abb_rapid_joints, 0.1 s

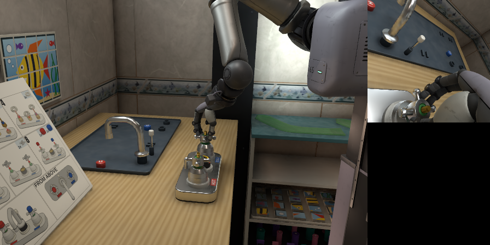R joints 125 8 37 128 83 69 -11, 378 -88 92, 2 1 -100, 50 -87 0, 27, tips 12 19 105, 20 58 105, 5 59 105, -9 36 46. Torso joints 825. Base. Camera 544 784 396, -12 -95 -29, -99 12 1
MoveAbsJ [124.9,8.0,36.7,128.1,82.6,69.3,-10.9], vmax, fine, tool0;
g_MoveTo 27.0;
Set_thumb [12.3,19.0,104.5];
Set_index [19.8,58.5,105.3];
Set_middle [5.3,58.7,104.8];
Set_ring [-8.9,36.2,46.5];
Set_torso [825.2];
Set_base [0.0,0.0,0.0];

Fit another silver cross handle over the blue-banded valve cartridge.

MoveAbsJ [127.1,9.1,37.7,129.1,84.4,69.8,-12.5], vmax, fine, tool0;
g_MoveTo 32.8;
Set_thumb [12.3,16.0,104.5];
Set_index [19.8,62.5,105.4];
Set_middle [5.3,62.7,104.8];
Set_ring [-8.8,36.2,46.4];
Set_base [0.1,0.1,0.0];
